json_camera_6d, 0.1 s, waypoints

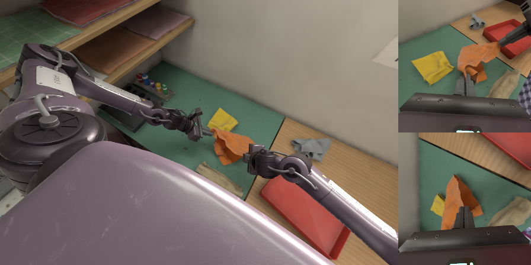R 217 100 696, 4 1 100, -7 100 0, 1. L 50 2 747, 74 26 62, 13 85 -51, 2. Base. Head 35 59. Camera 807, 0 -51 -86
{"right": {"position": [0.217, 0.100, 0.696], "rotation": [0.997, 0.069, -0.040, -0.070, 0.998, -0.003], "gripper": 0.001}, "left": {"position": [0.050, 0.002, 0.747], "rotation": [0.655, -0.457, -0.602, 0.127, 0.852, -0.508], "gripper": 0.002}, "base": [0.000, 0.000, 0.000], "head": [0.608, 1.037]}

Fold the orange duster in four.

{"right": {"position": [0.223, 0.093, 0.673], "rotation": [0.998, 0.059, -0.029, -0.057, 0.997, 0.052], "gripper": 0.000}, "left": {"position": [0.053, -0.007, 0.726], "rotation": [0.667, -0.444, -0.598, 0.116, 0.855, -0.506], "gripper": 0.004}, "base": [0.000, 0.000, -0.001], "head": [0.608, 1.037]}
